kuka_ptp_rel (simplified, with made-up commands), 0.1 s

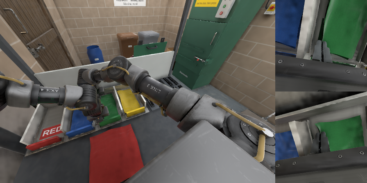R joints 95 -11 -129 46 -56 12 -16, 713 -44 23, 34 -6 -94, -16 -99 0, 2. L joints 105 -7 -124 99 -55 -10 6, 523 -13 23, 33 -5 -94, -15 -99 0, 2. Torso joints 718. Base. Head -32 43. Camera 121 -44 564, 62 -38 -68, -52 -85 0

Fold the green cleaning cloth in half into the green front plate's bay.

R: PTP_REL {A1 0.01, A2 0.05, A3 -0.06, A4 0.06, A5 0.21, A6 0.10, A7 -0.39}
R: GRIP(13.4)
L: PTP_REL {A1 0.03, A2 0.05, A3 0.04, A4 -0.01, A5 0.04, A6 0.05, A7 -0.08}
L: GRIP(14.2)
